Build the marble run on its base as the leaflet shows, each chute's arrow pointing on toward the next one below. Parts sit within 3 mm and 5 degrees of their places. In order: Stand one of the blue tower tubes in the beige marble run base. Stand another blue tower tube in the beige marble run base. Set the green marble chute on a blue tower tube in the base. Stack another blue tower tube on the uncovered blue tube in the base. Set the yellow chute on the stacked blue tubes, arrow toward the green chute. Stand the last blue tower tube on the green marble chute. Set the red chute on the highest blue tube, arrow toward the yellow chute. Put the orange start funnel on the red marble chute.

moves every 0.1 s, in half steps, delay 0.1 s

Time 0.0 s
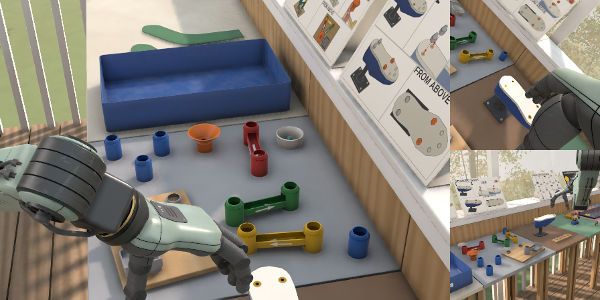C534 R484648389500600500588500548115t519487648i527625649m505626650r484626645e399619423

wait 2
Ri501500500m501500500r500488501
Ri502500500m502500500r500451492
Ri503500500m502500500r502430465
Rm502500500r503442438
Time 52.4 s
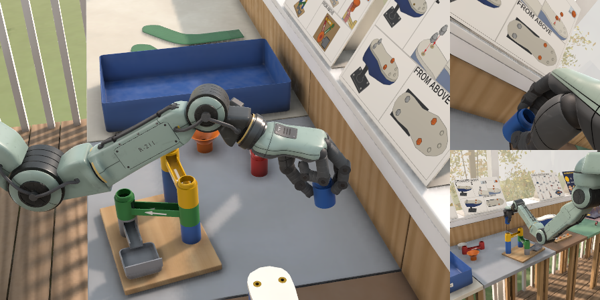C534 R539674478539592495591461484032t520531648i531583649m508582649r487551568e410669477

R400466515503514499500
R396470514502514501500
R396474514502514501500
R396478514502514501500
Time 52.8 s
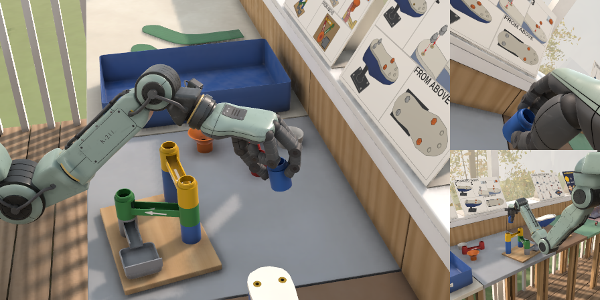C534 R517666480541591493587459474032t520531648i531583649m508582649r487551568e398679481

R396480514503514503500
R396480514502514505500
R396480514501516507500
R396480514501516507500
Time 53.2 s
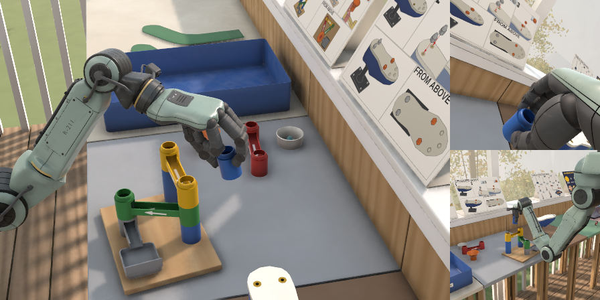C534 R494661483540591490584459464032t520531648i531583649m508582649r487551568e387685484

R397484516500514509500
R395488515502514512500
R396496514502514512500
R396508514500514511500
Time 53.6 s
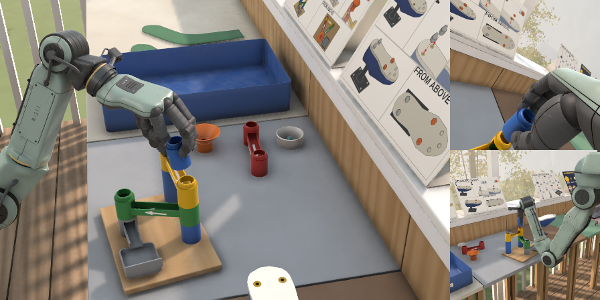C534 R470657486535593487581463454032t520531648i531583649m508582649r487551568e380688488

R404530515500514511500
R416554513501514513500
R442562508499512513500
R472558503498510510500
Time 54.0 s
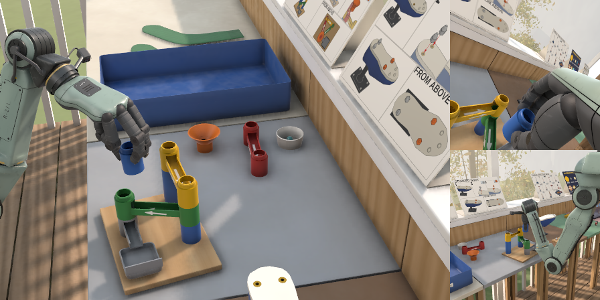C534 R449663489527595485578469446032t520531648i531583649m508582649r487551568e368692489

R490542502499506506500
R497520501
hold
hold
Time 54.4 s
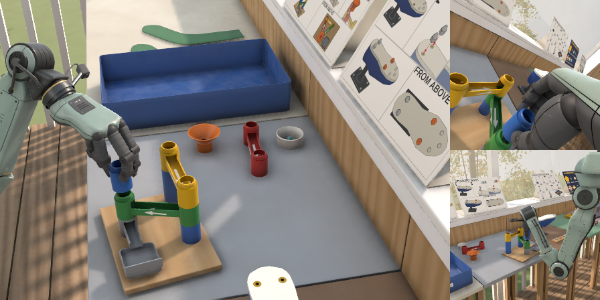C534 R445672489523596483576472442032t520531648i531583649m508582649r487551568e361694487

R502500501499500502500
R502512501501500503500
R502522501503500503500
R502524501t501528491
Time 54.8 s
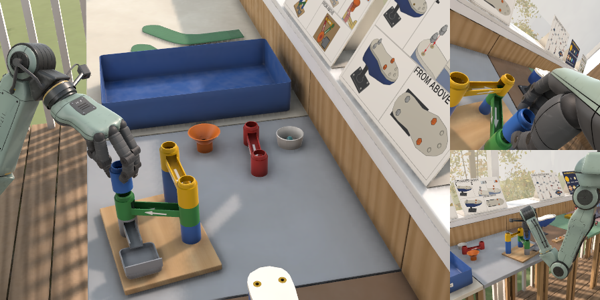C534 R445673489521596483577473442032t520531648i531583649m508582649r487551568e361694486

R500520500
R500518500
R500514500
R500508500
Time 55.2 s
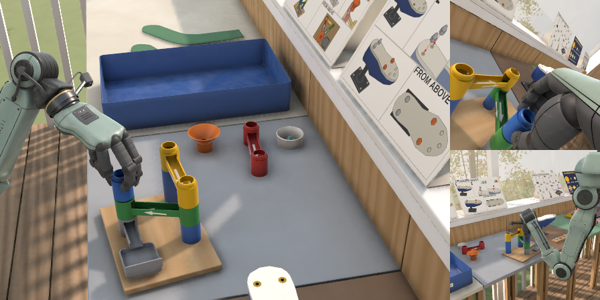C534 R445678489520597484577474442032t520531648i531583649m508582649r487551568e358695484

hold
hold
R500504500t500514496i499492498m500493498
R500502500t501500500i500499500m500499500
Rt500499500i500501500m500501500
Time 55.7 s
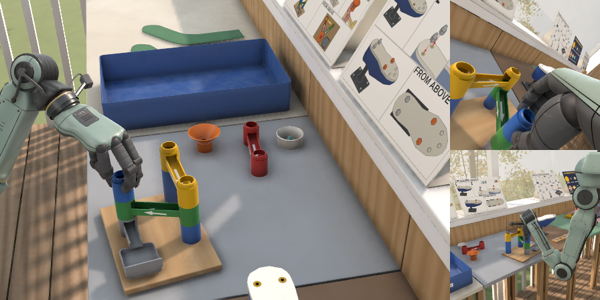C534 R445678489521597484577474442033t519531648i531583649m508582649r487551568e357695484

hold
Rt499500500i500501500m500501500
Rt500499500i500501500m500501500
Rt500495500i500505500m500505500r500500501
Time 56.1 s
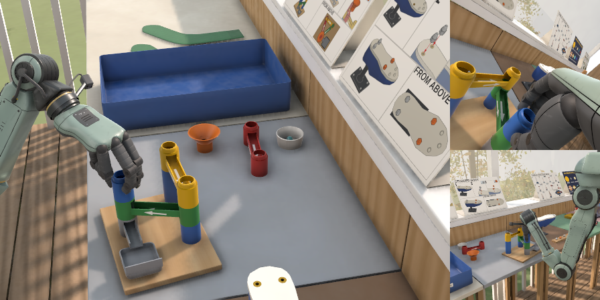C534 R445679489521597484577474442037t519529648i531585650m508584650r487551568e357695484

Rt500490500i500509500m500509500r500498506
Rt500489500i500510500m500510500r500499506
Rt500493500i500506500r500499507
Ri500502500r500499506
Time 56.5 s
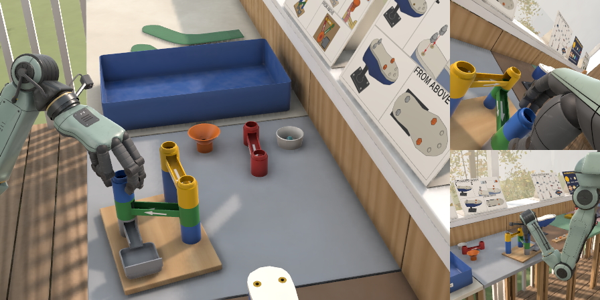C534 R445679489521597484577474442057t519519648i531595650m508594650r487550573e357695484

R500494500t500504500i500498500m500498500r500499506
R500470500i500495500m500496500
R504442506500498500500t500501500i500499500m501500500
R522430525498490495500t501508499i499497500m500497499r500500499
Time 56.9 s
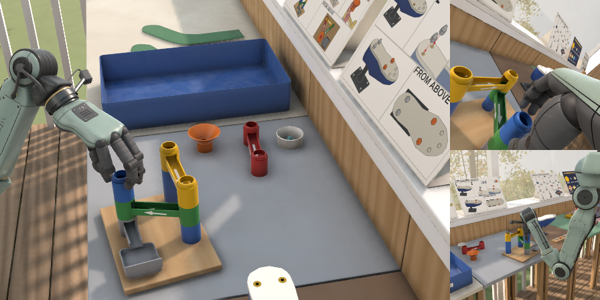C534 R445674489521597484577474442053t519521648i531593650m508592650r487549580e359694485

R544434545497484492500t500500501i500499500m500499500r500499500
R561456561497482492500t500503500i500498500m500498500
R572478570497482492500t500497500
R577494575497482492500
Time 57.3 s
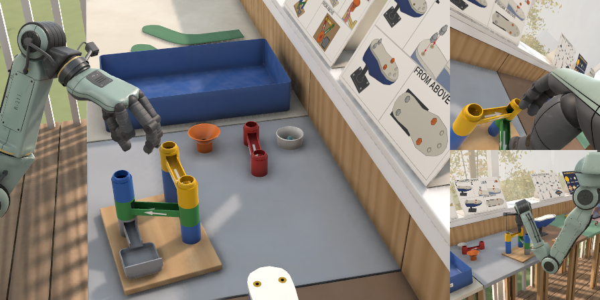C534 R456662500527595485582469452049t520523649i531591650m508591650r487548580e372690494

R578502577496480494500t500498500
R578506577495480496500
R578506577494482499500
R578508577492482503500
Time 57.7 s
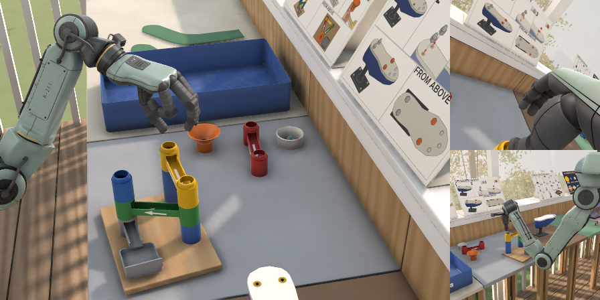C534 R473662517532594485587465465051t520521648i531591650m508591649r487548580e380685501

R579510578491482505500
R579514580488482508500
R578520577486482511500
R573528573485482513500
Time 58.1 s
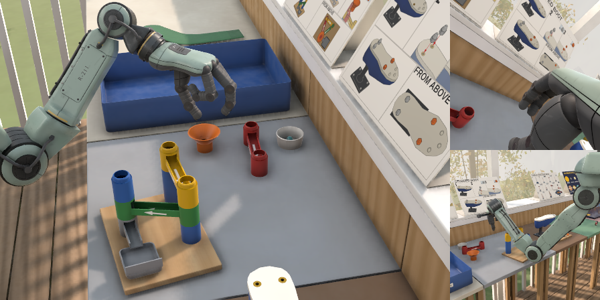C534 R491664534528594480593468480051t520521648i531591650m508591649r487548580e390677509

R569532567487484516500
R560540559487484516500
R549546548487486514500
R543552542487486514500
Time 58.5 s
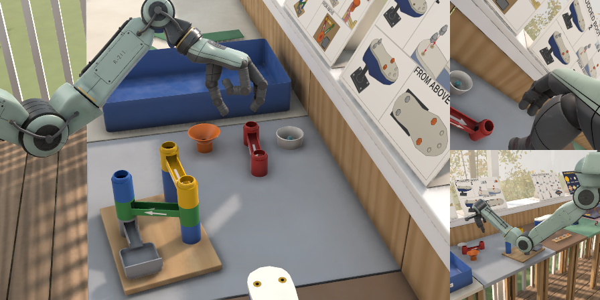C534 R505672548519594471598479494051t520521648i531591650m508591649r487548580e401665517

R537558536487486516500
R527566527487486516500
R523570523487488516500
R517566516487488514500
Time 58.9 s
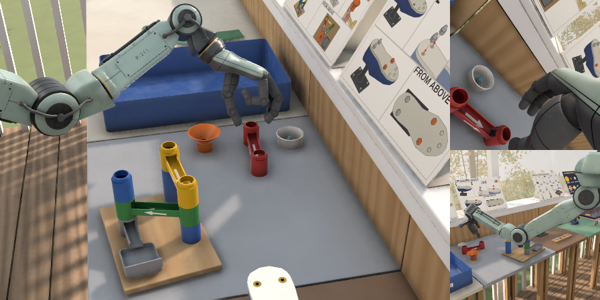C534 R512684554510592462599491505051t520521648i531591650m508591649r487548580e407655522

R509560510490488513500
R503540503494492508500
R500516500
hold
